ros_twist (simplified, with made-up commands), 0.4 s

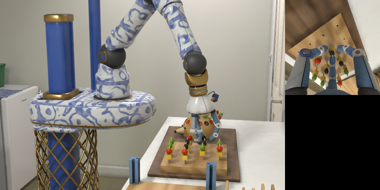R 457 -280 73, 14 3 -99, 50 -86 5, 30, tips 0 -23 147, 20 12 147, -20 12 147. Base. Camera 558 -1656 503, -22 96 -20, 98 22 -1

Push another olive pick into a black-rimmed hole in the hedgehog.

twist: {linear: {x: 0.000, y: -0.001, z: -0.007}, angular: {x: 0.00, y: 0.00, z: 0.00}}
gripper: {position: 0.028}
thumb: {thumb_x: 0.000, thumb_y: 0.008, thumb_z: 0.000}
index: {index_x: -0.005, index_y: -0.004, index_z: 0.000}
middle: {middle_x: 0.006, middle_y: -0.004, middle_z: 0.000}
cmd_vel: {linear: {x: 0.000, y: 0.000}, angular: {z: 0.000}}
